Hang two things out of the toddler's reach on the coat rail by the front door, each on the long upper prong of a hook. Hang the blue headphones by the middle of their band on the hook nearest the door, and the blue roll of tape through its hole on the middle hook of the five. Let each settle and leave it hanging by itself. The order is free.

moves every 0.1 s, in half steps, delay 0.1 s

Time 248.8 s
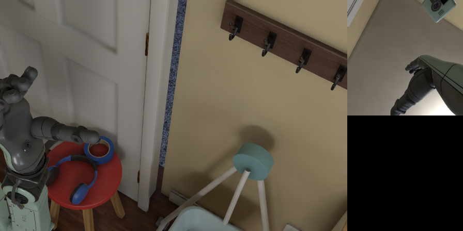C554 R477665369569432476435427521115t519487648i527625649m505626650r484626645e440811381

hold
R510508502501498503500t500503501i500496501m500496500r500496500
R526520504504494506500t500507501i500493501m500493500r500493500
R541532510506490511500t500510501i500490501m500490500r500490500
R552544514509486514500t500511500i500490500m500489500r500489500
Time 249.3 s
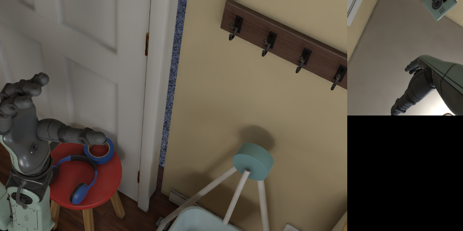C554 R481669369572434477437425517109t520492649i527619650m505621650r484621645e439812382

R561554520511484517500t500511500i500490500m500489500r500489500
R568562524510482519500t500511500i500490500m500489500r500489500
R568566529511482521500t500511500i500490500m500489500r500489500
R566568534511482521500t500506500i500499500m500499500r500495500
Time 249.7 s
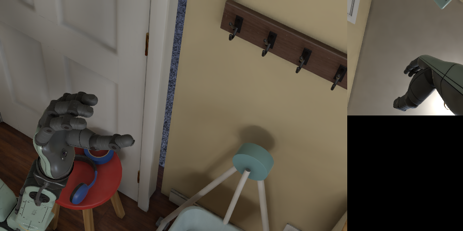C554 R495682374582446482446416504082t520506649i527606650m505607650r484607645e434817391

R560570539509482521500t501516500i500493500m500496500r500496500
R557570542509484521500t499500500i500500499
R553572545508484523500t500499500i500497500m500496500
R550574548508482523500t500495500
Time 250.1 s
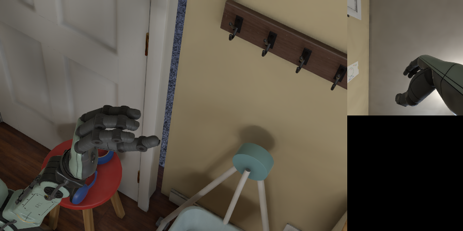C554 R509698382591461489460409491067t520515649i527601650m505602650r484602645e426821399

R547574551508482523500t500498500i500499500
R542574553508484523500
R538576556506484524500
R534578556506484524500
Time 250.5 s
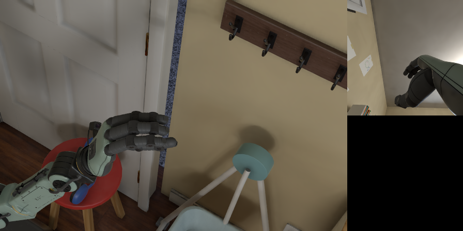C554 R519716394597477499478404481070t520512649i527601650m505601650r484602645e417824404

R529580557508486524500
R525580557508486524500
R520578557506486522500
R518580559506486524500
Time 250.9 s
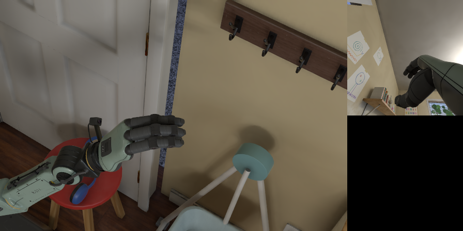C554 R526734406599495509497404474070t519512649i527601650m505601650r484602645e409826408

R513582559507486526500
R510582558507486526500
R503582557508488524500
R499582558508488524500
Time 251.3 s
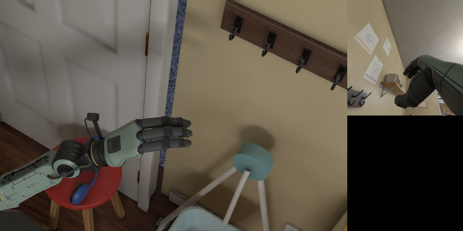C554 R528753419597512519518407469070t519512649i527601650m505601650r484602645e400827409

R494582558507488526500
R491582557506490528500
R485584554508492529500
R480582552509492527500
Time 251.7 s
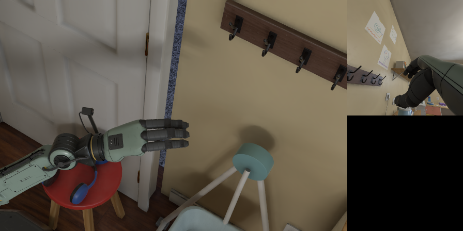C554 R527772432591530527538414466070t519512649i527601650m505601650r484602645e392827409

R474580550509494527500
R470578548509494527500
R464578548510496530500
R458578546510498530500
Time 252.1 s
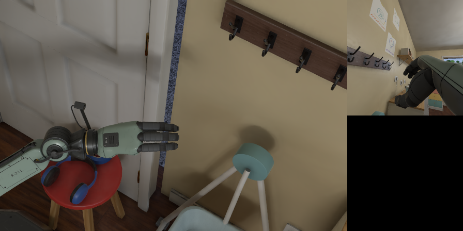C554 R520791444582545534556427462070t519512649i527601650m505601650r484602645e385827407

R453574544511498528500
R448572540512498529500
R442570538512500529500
R439564536511502528500
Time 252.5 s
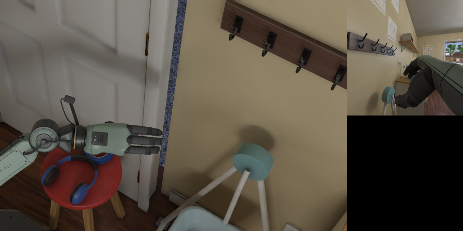C554 R509808453571558539570444456070t519512649i527601650m505601650r484602645e378826402

R433560534511502526500
R430558531511502526500
R427556527511502526500
R421556525511502526500
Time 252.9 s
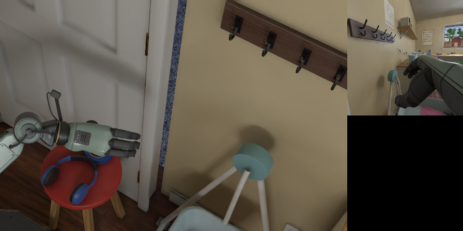C554 R493821460560567543578463450070t519512649i527601650m505601650r484602645e375825394

R418554524511500526500
R415552520509500525500
R414550516508500523500
R413548513508498523500
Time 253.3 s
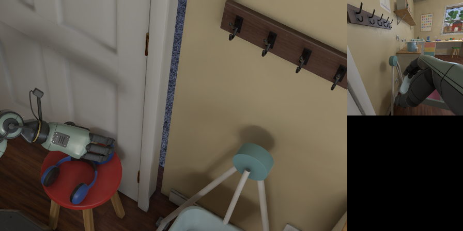C554 R474833465549573548582481446070t519512649i527601650m505601650r484602645e374823384

R417544508506496522500
R424540502503496520500
R437532497502498518500
R452526496501498513500
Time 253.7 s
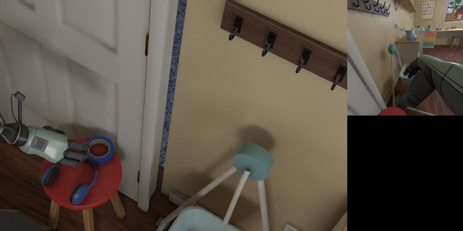C554 R457843467537577551584495446070t519512649i527601650m505601650r484602645e378820373

R470516499501496509500
R487508499
hold
hold
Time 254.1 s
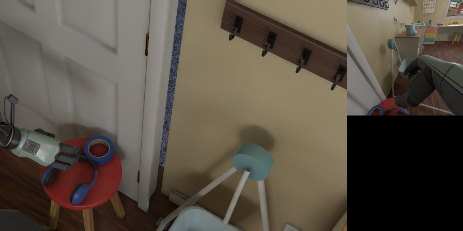C554 R451846466533579552585500447070t519512649i527601650m505601650r484602645e380818368

hold
R499502502
R499508502e501510503
R500516500e501520503
R500526500e499530502
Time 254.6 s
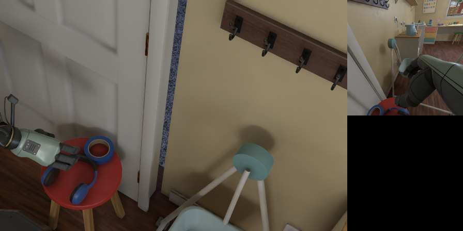C554 R451847466533579552585500447070t519512649i527601650m505601650r484602645e380819369

R500534500e499536502
R500542500e499540502
R500548500e500542500
R500554500e500542500
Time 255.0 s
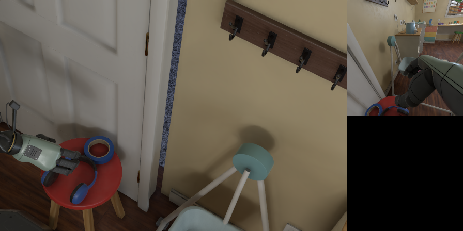C554 R451854466533579552585500447070t519512649i527601650m505601650r484602645e380827369

R500548500e500542500
R501540498e499542502
R500542500e499542502
R500540500e501542503
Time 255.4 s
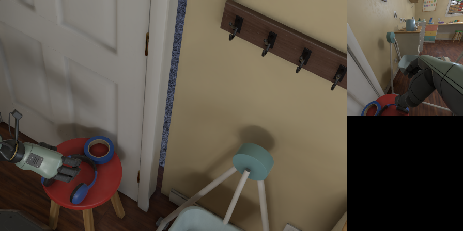C554 R451865466533579552585500447070t519512649i527601650m505601650r484602645e380836368

R500540500e501542503
R500542500e500542500
R500544500e500542500
R500544500e500542500
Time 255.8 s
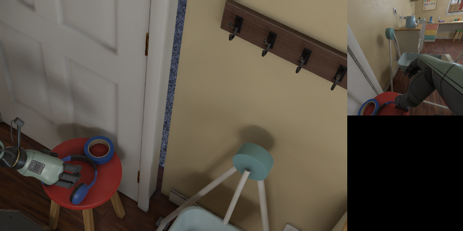C554 R451874466533579552585500447070t519512649i527601650m505601650r484602645e380845368

R500540500e499542502
R500540500e500542500
R500538500e499542502
R500540500e500542500
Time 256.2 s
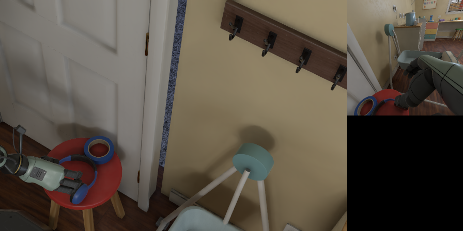C554 R451884466533579552585500447070t519512649i527601650m505601650r484602645e380855368

R500542500e500542500
R500542500e500542500
R500540500e500542500
R500542500e500542500
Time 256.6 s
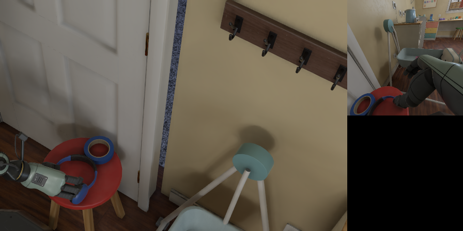C554 R451893466533579552585500447070t519512649i527601650m505601650r484602645e380864368

R500544500e500542500
R500542500e500542500
R500540500e500542500
R500540500e500542500
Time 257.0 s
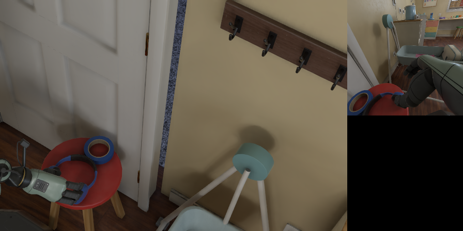C554 R451902466533579552585500447070t519512649i527601650m505601650r484602645e380873368

R500540500e501542503
R500534500e501542503
R500526500e501540503
R500518500e501526503
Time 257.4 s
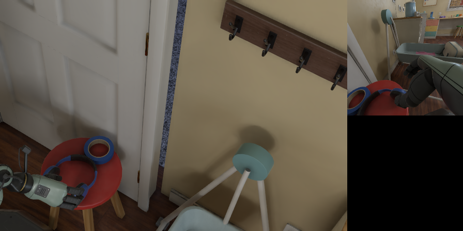C554 R451911466533579552585500447070t519512649i527601650m505601650r484602645e380883368

R500510500e499510502
hold
hold
R503508503i500499500m500499500r500499500
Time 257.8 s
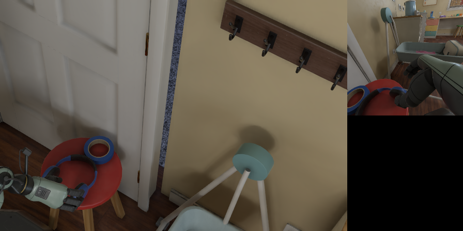C554 R451913466533579552585500447070t519512649i527601650m505601650r484602645e380886369

R508516507t500503500i500496500m500496500r500496500
R514528514500498500500i500498500m500499500
R519536518t501514499i500492500m500496500
R519540518500498500500t500501500i500499500m500498500
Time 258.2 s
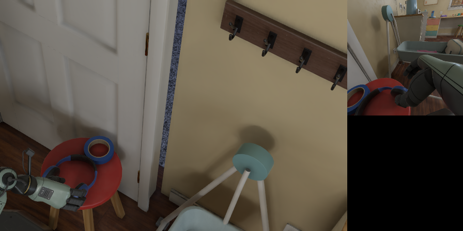C554 R453918469532579553585500448065t520514649i527598650m505599650r484598645e379887370

R515540517500498500500t500504500i500497500m500497500
R511536515500498500500t499495500i500502500m500499500
R508532512
R505530509
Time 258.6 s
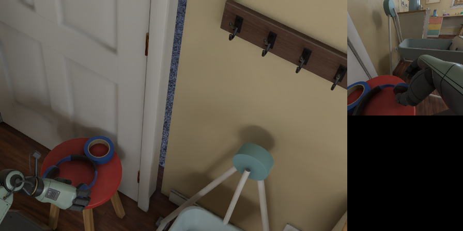C554 R457926472531579553586500449059t520517649i527595650m505596650r484598645e379888375

R505530509t500499500
R505528509
R504524506
R502518505
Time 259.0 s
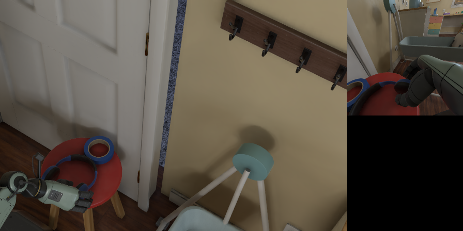C554 R458932474531579553586500449062t519515649i527596650m505596650r484598645e379889377

R500512504
R501508503
hold
hold
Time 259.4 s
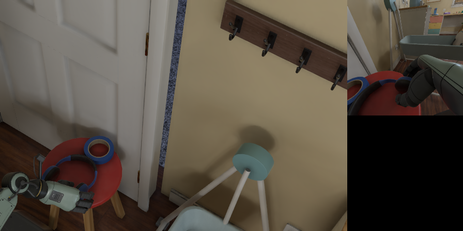C554 R458935475531579553586500449062t519515649i527596650m505596650r484598645e379889378

hold
Rt500504500i500497500m500496500r500496500
Rt500507500i500493500m500493500r500493500
Rt500510500i500490500m500490500r500490500
Rt500511500i500489500m500489500r500489500
Rt500510500i500489500m500489500r500489500
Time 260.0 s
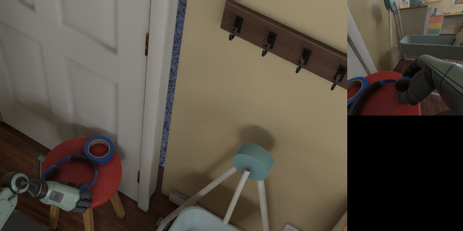C554 R458935475531579553586500449046t519523649i527588650m505588650r484590646e379889378

Rt500510500i500489500m500489500r500489500
Rt500510500i500488500m500500499r500489500
Rt500499500i500494500m500502499r500495500
Rt500505499i500498499m500497499
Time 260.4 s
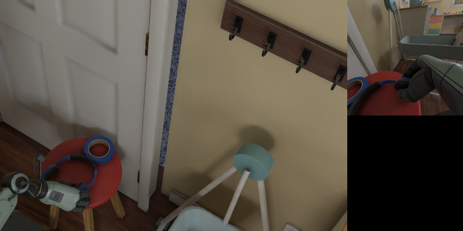C554 R458935475531579553586500449030t519530650i527577651m505581650r484577646e379889378

Rt501516495i500494497m500492499r500497499
Rt502526492i500489496m500490498r500497499
Rt502527492i500487496r500496499
Rt502527492i499486496m500491497
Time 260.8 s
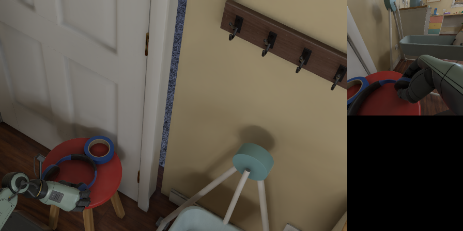C554 R458935475531579553586500449027t520531649i527577650m505579650r484576646e379889378

Rt502526492
hold
hold
R499484497
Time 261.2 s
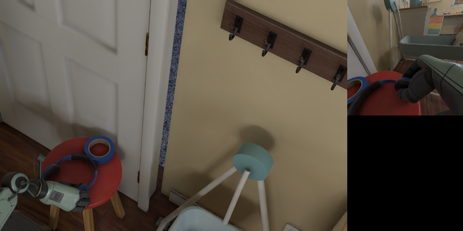C554 R458935475532579553586500449027t520531649i527577650m505578650r484575646e379889378

R499468497
R499456497
R500446494
R509440488503504499500
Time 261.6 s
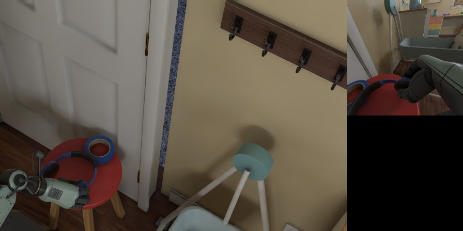C554 R458927474532579553586500449027t520531649i527577650m505578650r483575646e379889377

R521440485506508496500
R538442479509512493500
R553446474513518490500
R566448470514522486500
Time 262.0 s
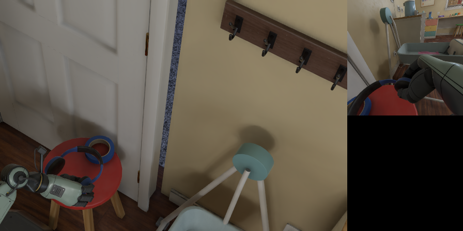C554 R464914470538575554582499443027t520531649i527577650m505578650r483575646e377889378

R575450467517522483500
R578448466520522482500
R576444465520522482500
R573438466520520482500t501526492
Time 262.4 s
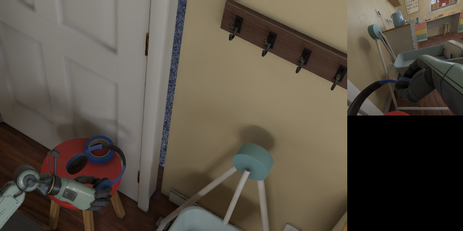C554 R481903463556562555572498430027t520531649i527576650m505578650r483576646e373890384

R572434470520516482500
R570432474521514480500
R567428477523514481500
R564424478523512481500
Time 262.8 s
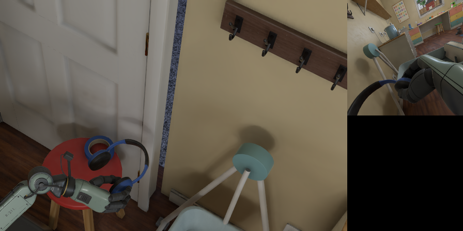C554 R498887456569545556563499423027t519531649i527576650m505579650r483576646e374892393

R563422482521508480500
R558422484521506480500
R555418487521506480500
R553416491521504480500
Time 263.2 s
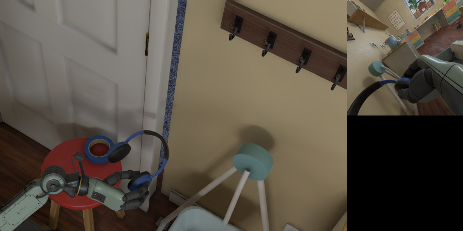C554 R511870452578526558559503419027t519531649i527576650m505579650r483576646e380894402

R550414492519502479500
R548412493518500481500
R545410494518500481500
R545410496517500483500
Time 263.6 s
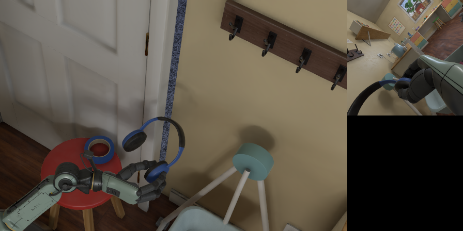C554 R523850450580506559559505419027t519531649i527576650m505579650r483576646e392895409

R541410499515498482500
R538408502514496482500
R538408502513496484500
R535406505514496486500
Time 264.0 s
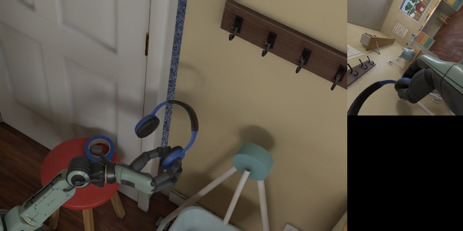C554 R532829450579489561562505421027t519531649i527576650m505579650r483576646e406894415

R534404507511496487500
R531404510510494487500
R530402512510494487500
R529400514509494488500
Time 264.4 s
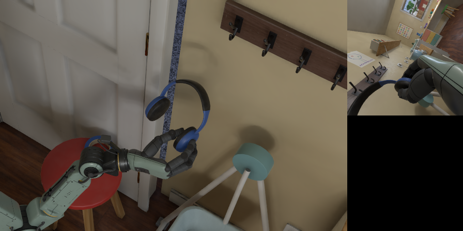C554 R539807452574476563566505425027t519531649i527576650m505579650r483576646e423890421

R526402517506494491500
R522402520506492491500
R520402521503492493500
R518408520502494494500
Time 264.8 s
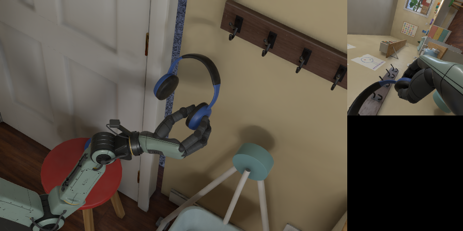C554 R545785457568468566570503429027t519531649i527576650m505579650r483576646e441881426

R514416518502494494500
R509430516501494496500
R504448512501496498500
R502470507
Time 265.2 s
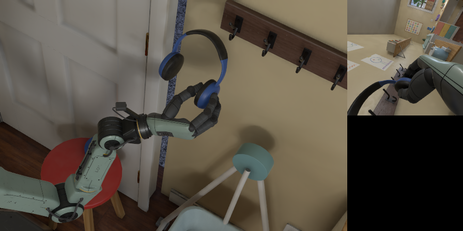C554 R548768461564466569573500432027t519531649i527576650m505579650r483576646e455871431

hold
hold
hold
R506500507
R516502515502498501500
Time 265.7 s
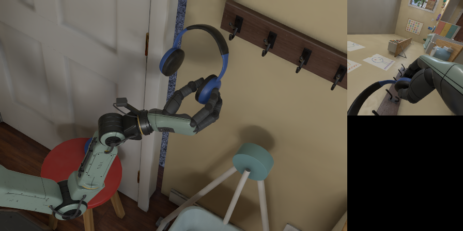C554 R548766461564465569573500432027t519531649i527576650m505579650r483576646e457868432

R528504526502496501500
R536506534504496500500
R540506539504496500500
R542506542504496501500
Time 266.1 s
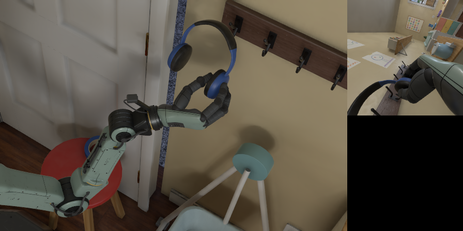C554 R555767468562464570575501434027t519531649i527576650m505579650r483576646e458867434

R537508542504496500500
R532512538
R527514536505498498500
R523514535506498496500
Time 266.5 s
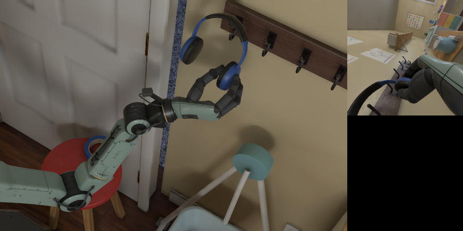C554 R563769477560462571577502436027t519531649i527576650m505579650r483576646e460864437

R521516534506500496500
R520516531508500497500i500487496m501490496r501495498
R519518527508498497500
R518522524508496497500
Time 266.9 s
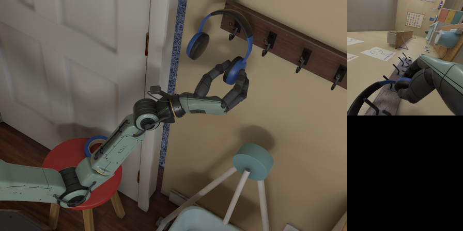C554 R568773484558456569577502437027t519531649i527576650m505579650r484576646e459864440

R518524520509494495500
R516524519509494495500
R515524517509496495500t503526493r500496499
R515522517509496495500
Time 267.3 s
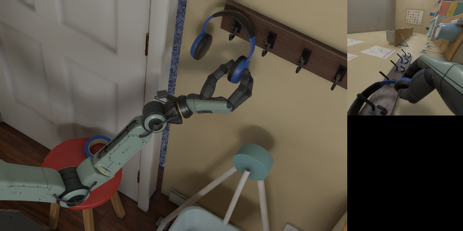C554 R571778489553450569580502440027t519531649i527576650m505579650r484576645e458864441

R514520514508496497500
R512520513505496498500
R510520513505496498500
R510518513505498498500
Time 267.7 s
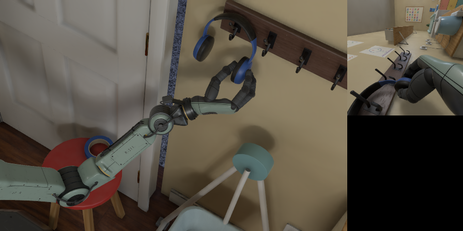C554 R574783492549445568582502443027t519531649i527576650m505578650r484576645e458864441

R506514511505498498500
R503508508
R501504503
R500500500502500501500
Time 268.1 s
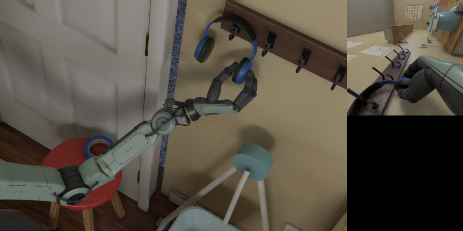C554 R576785494547443567583502444027t519531649i527576650m505578650r484576645e458864442

hold
hold
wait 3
R499496497
hold
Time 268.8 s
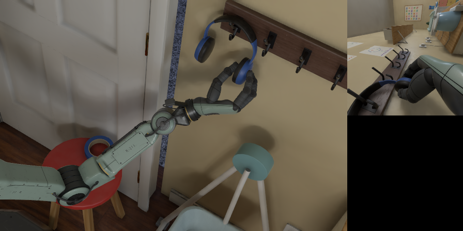C554 R576786494547442567583502444027t519531649i527576650m505578650r484576645e458864442

R500498500
hold
hold
R498498499500500500500t501513497i500494498m500495498r500498499
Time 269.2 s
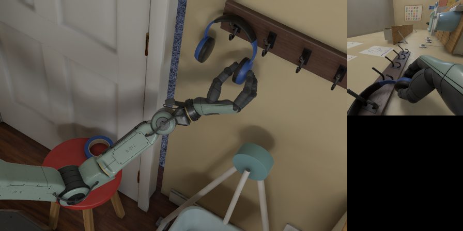C554 R576785494547442567583502444027t519531649i527576650m505578650r484576645e458864442

Rt499500500i500499500m500499500r500499500
Rt500499500i500501500m500501500r500501500
R500500500i500501500r500501500
Rt501501500i500502500m500501500r500501500
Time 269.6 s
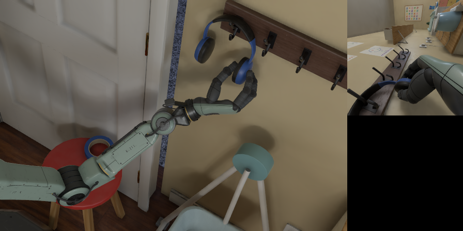C554 R575785494547442567583502444031t518528649i527577650m505580650r483577646e458864442

Rt501500500i500502500m500501500r500501500
Rt501496500i500505500m500505500r500505500
Rt502493499i500509500m500509499r501511499
Rt501491499i500512500m500511500r501513499
